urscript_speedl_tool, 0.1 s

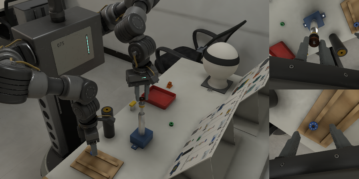R -177 790 673, 0 100 1, 33 1 -94, 68. L 21 610 758, 0 100 0, -97 0 -24, 24. Base. Camera 856, -1 60 80, 100 1 0

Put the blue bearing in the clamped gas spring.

speedl(in_tool([0.000, 0.000, 0.000, 0.00, 0.00, 0.00]), a=5) # right
rq_move(97) # right
speedl(in_tool([0.000, 0.000, 0.000, 0.00, 0.00, 0.00]), a=5) # left
rq_move(214) # left
set_base([0.000, 0.000, 0.00])
